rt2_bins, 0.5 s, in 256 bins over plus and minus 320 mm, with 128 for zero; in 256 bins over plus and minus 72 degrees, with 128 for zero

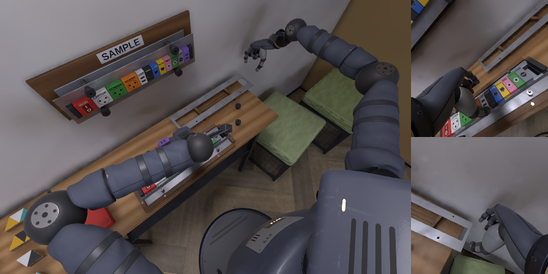R 672 -420 104, -3 26 -97, 99 11 0, 36, tips 15 11 124, 15 82 125, 6 43 74, -10 40 66, -22 39 59. L 472 27 92, 1 0 -100, -100 -1 -1, 43, tips 14 -7 124, 14 -87 125, 7 -43 69, -10 -42 60, -22 -40 54. Base. Camera 181 132 711, 41 -25 -88, -54 -84 -2

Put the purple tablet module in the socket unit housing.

0 128 128 128 128 128 128 159 128 128 128 128 128 128 128 128 128 128 128 128 128 128 128 146 139 130 136 128 59 138 128 128 128 128 128 128 128 128 129 128 128 130 128 129 129 128 128 128
